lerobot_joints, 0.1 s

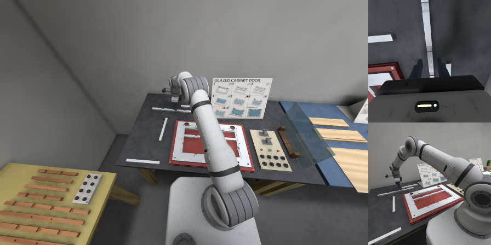R joints -19 61 61 0 58 115, 719 233 51, -2 0 -100, 100 -10 -2, 36. Torso joints 513. Base. Camera 1 153 738, 63 2 -78, 3 -100 0
{"j1.pos": -19.4, "j2.pos": 61.3, "j3.pos": 61.1, "j4.pos": 0.3, "j5.pos": 58.5, "j6.pos": 114.7, "grip.pos": 33, "t1.pos": 512.6, "forward.pos": 0.0, "left.pos": 0.0, "turn_left.pos": 0.0}

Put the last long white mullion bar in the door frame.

{"j1.pos": -19.5, "j2.pos": 62.8, "j3.pos": 60.3, "j4.pos": 0.1, "j5.pos": 57.4, "j6.pos": 114.9, "grip.pos": 33, "t1.pos": 512.7, "forward.pos": 0.0, "left.pos": 0.0, "turn_left.pos": 0.0}
